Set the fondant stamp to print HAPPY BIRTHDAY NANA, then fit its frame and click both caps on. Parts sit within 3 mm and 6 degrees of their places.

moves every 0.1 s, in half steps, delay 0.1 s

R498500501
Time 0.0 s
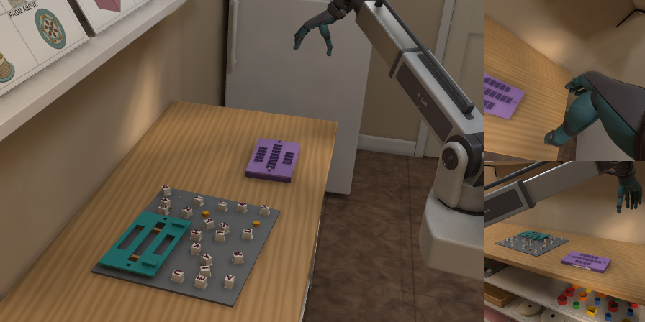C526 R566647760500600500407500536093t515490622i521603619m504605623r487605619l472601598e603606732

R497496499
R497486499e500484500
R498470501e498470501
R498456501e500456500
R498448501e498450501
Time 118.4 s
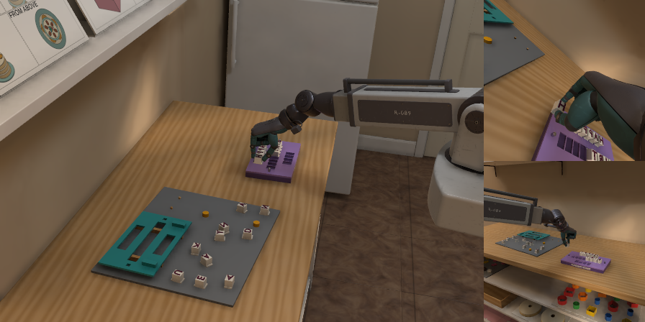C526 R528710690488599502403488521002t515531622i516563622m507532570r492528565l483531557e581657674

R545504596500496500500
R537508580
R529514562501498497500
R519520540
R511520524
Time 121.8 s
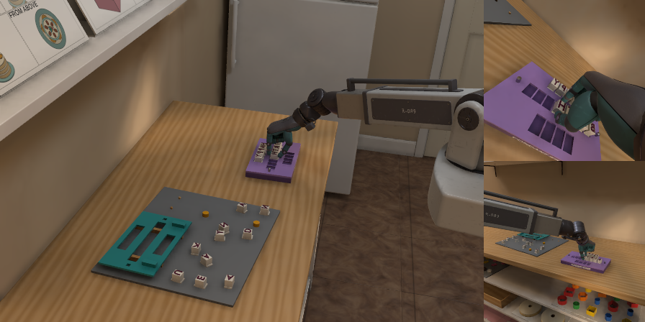C526 R539721713490600500402490519004t515529622i516565623m507532570r492528565l483531557e587666693

R498492501t500496500i500504500
R498486501
R500478500t500496500m500501507r499500503l500500505
R500474500t500497500i499502500m500501506r499502507l499500505
R498474501i499502500m500502511r499502507l499501509
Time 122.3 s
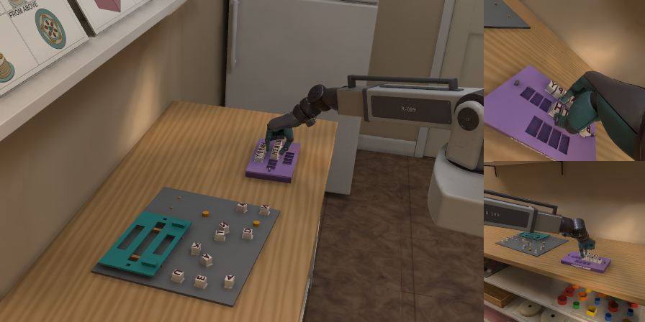C526 R539716713490600500402490519011t515524622i515569623m507533575r492528569l483531560e587662693

R498476501i499502500m500502507r499501505l499501506
Ri500502500r500501503
R500496500m499501503r500501503l500501502
Rm499501503r500501503l500501502
Rm500501503r499501503l500500504
Rm500501503l500500504
Rm500501503 B500505500
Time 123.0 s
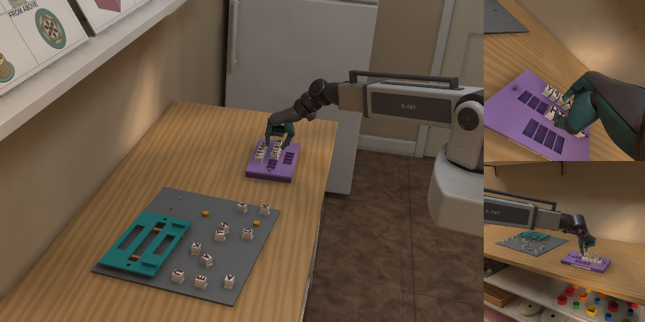C526 R539713713490600500402490519015t515523622i515572623m506535584r491531577l482532569e587660693

B499513500
R497500499 B498522500
B497531500
B497540500
B497547500
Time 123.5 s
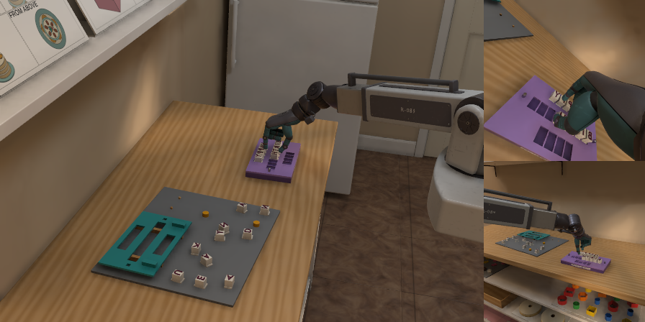C526 R536713704490600500402490519016t515523622i515572623m506536587r491531578l482532570e583660680

B496553501
B495558501
B495562500
B495564500
B495565500
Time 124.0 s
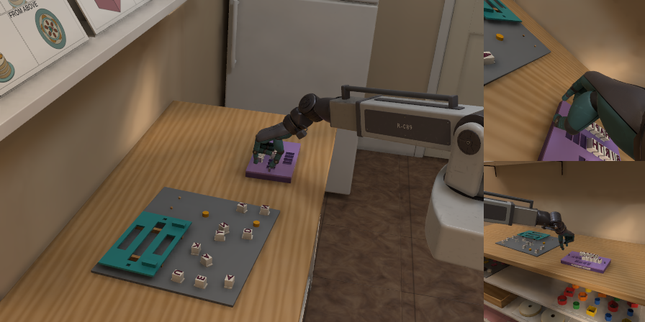C526 R527713674490600500402490519016t515523622i515572623m506536587r491531578l482532570e574660650

B495564500
B496562500
B496559501
B496553501
B496547500
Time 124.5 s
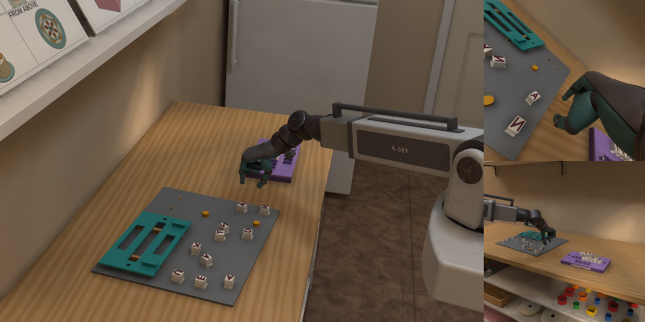C526 R517713642490600501402490519016t515523622i515572623m506536587r491531578l482532570e564660620

B497540500
B497532500
B498524500
B499514500
hold
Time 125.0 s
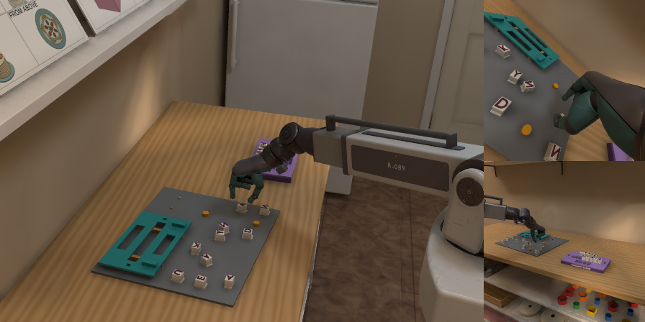C526 R512713625490600501402490519016t515523622i515572623m506536587r491531578l482532570e560660605

hold
hold
hold
R499494496500514500500
R500488494500528500500
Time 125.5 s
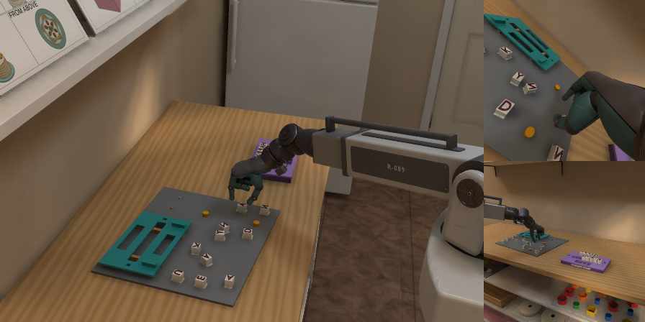C526 R512713625490600500402490520016t515523622i515572623m506536587r491531578l482532570e560659604

R502488489499542498500
R501492485499552498500
R502494482499560498500
R502496482499564498500
R500496483499564498500
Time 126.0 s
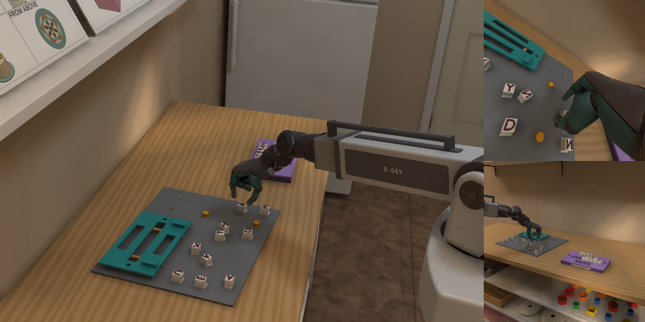C526 R513711622493600503421492560016t515523622i515572623m506536587r491531578l481532570e557657588

R500498483499564498500
R501498485499564498500
R502498487501566497500
R501498485499566496500
R501500485499566496500
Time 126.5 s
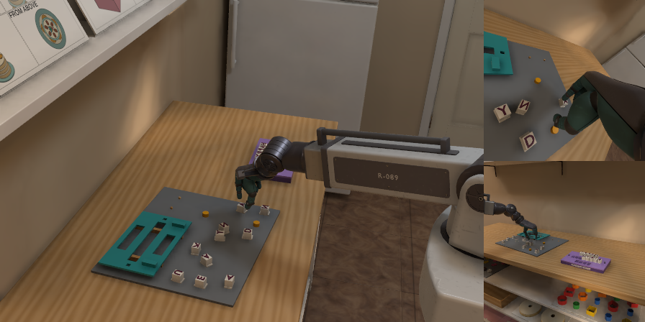C526 R514710617496600506468493594016t515523622i515572623m506536587r491531578l481532570e546656575

R501500485499566498500
R501500485497564499500
R503502484497564499500
R503504486497566497500
R503502486497566497500
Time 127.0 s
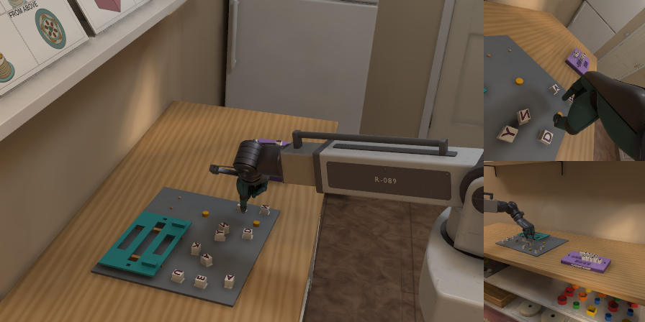C526 R515710613499600505526495596016t515523622i515572623m506536587r491531578l481532570e531656571

R503502484496566499500
R503504484496564499500
R503506484496564499500
R503506486496566499500
R503506486496566499500
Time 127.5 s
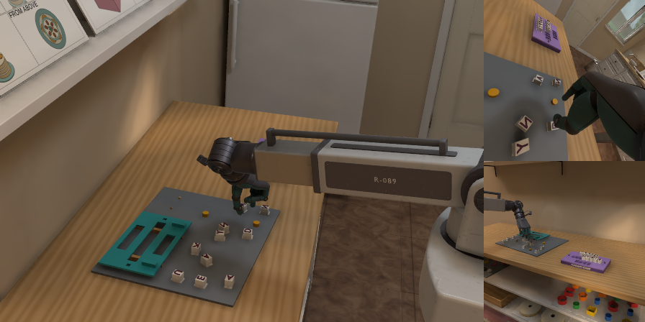C526 R516710609501600503575497566016t515523622i515572623m506536587r491531578l481532570e518656576

R503510486496564499500
R503512484496564501500
R503514484496558501500
R503514486496552499500
R503518490496546499500
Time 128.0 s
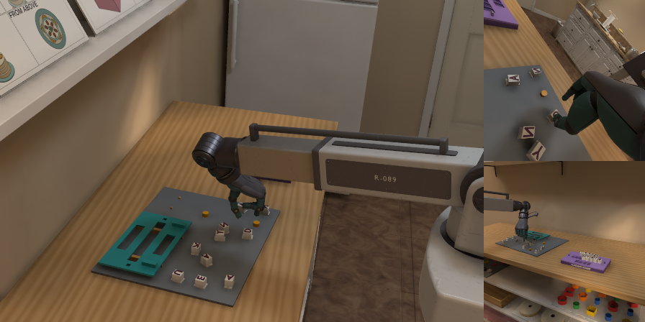C526 R517713605500600501599500516016t515523622i515572623m506536587r491531578l481532570e511658585

R502520493498538501500
R500524494498526501500
R501524496498518501500
R500514500
hold
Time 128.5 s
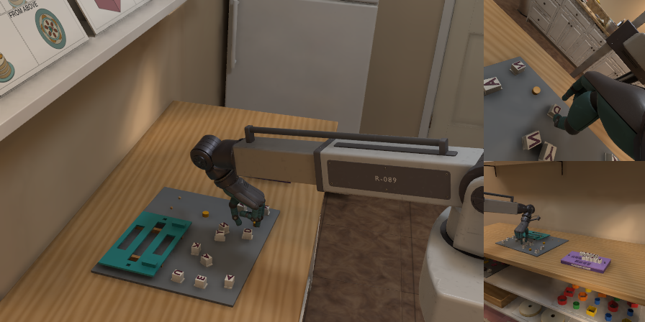C526 R517718603500600500599500488016t515523622i515572623m506536587r491531578l481532570e510663590

hold
R500502500
hold
hold
R501502502
hold
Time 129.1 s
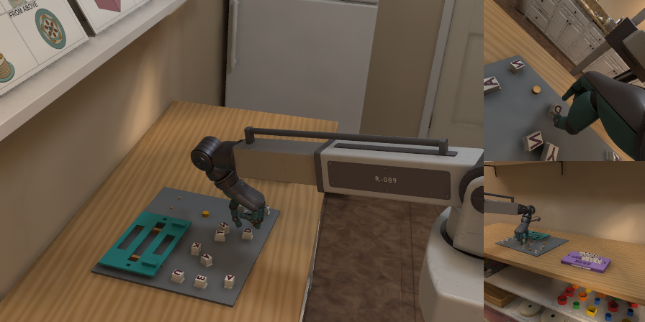C526 R517719603500600500599500488016t515523622i515572623m506536587r491531578l481532570e510663590

hold
hold
R497506499t500503500
R497514497t500504500i500498500
R496518495t500504500
R494518496t500504500
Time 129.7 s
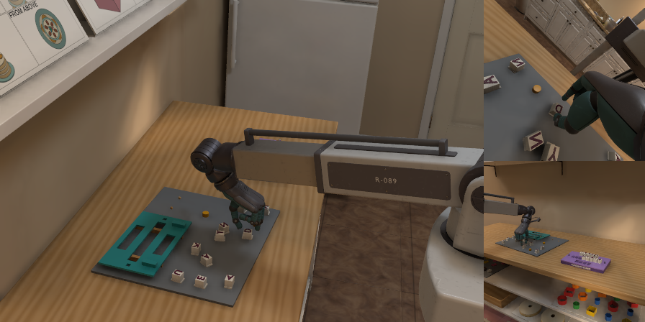C526 R517721602500600500599500488012t515526622i515571623m506536587r491531578l481532570e510665590

R495514498t500503500i500498500
R498512501t500503500
Rt500503500i500498500
Rt500503500
Rt500503500i500498500
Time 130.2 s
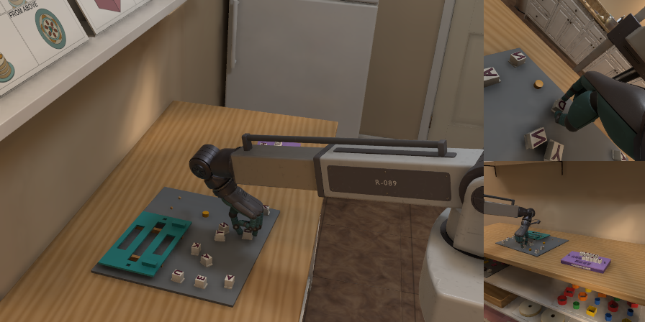C526 R517724602500600500599500488007t515530622i515569623m506536587r491531578l481532570e509667589

Rt500503500i500498500
Rt500504500
Rt500501499i500499500
Rt501505498i501495499m500499497r501499497l501500498
Rt501507497i501492498m500498496r501499496l502499496
Rm500498496r500499496
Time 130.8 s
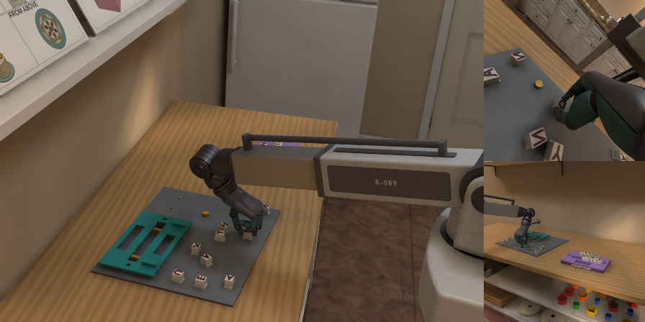C526 R517724602500600500599500488003t515533621i515567623m506535585r491531577l482532569e509667589

Ri501493499m500498496r500499496l502500496
R499498503t500507498m500498496r500499496l501499496
Rm500499496r500499496l501499496
Rm500499496r500499496l501499496
R500500500t501507498m500499496r500499496l501500496
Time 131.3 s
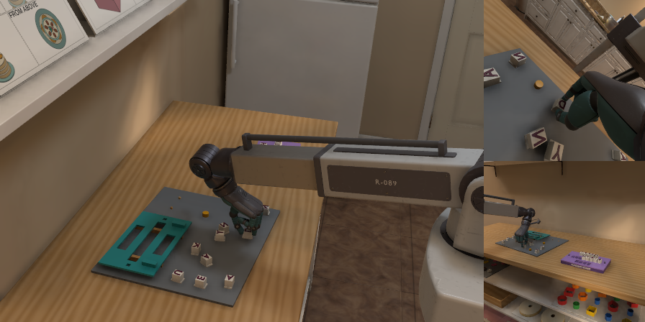C526 R516724602500600500599500488001t515534621i516567623m507533579r492529572l483530562e509667590

R500490500m500499496r500499496
R500470500m500499496r500499496l500500498
R500456513500488500500m500499496r500500496l500500498
R500450534500466500500
R501458551500448500500m500500497r500500497l500501499
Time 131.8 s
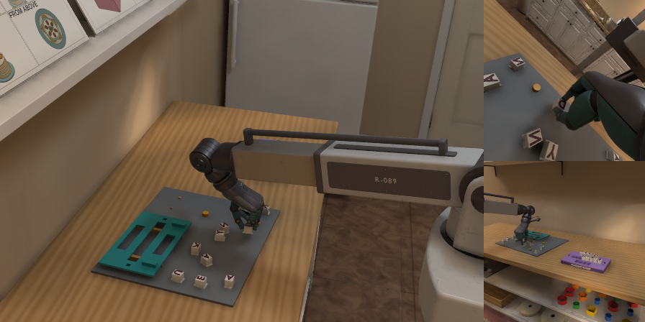C526 R517717604500600500600500495000t515534621i516567623m507531573r492528566l483530557e510660589

R501470561500438500500
R501482563502434499500
R500488564502432499500m500501499r500501498
R501492563502432499500
R501494563502432499500
